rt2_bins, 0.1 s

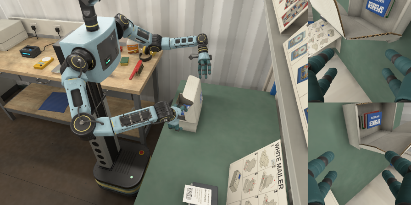R 525 -151 1074, 21 62 -76, 9 76 64, 79, tips 18 -47 131, 19 48 131, -19 47 131, -19 -48 131. L 596 234 1084, 22 -73 -65, -21 61 -76, 79, tips 18 48 131, 19 -48 131, -19 -47 131, -19 47 131. Base. Camera 660 -866 1846, -26 69 -67, 95 29 -6

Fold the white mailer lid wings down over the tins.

0 138 135 131 136 132 124 76 128 128 128 128 128 128 128 128 128 128 128 128 128 128 128 128 128 128 74 128 128 128 128 128 128 128 128 128 128 128 128 128 128 128
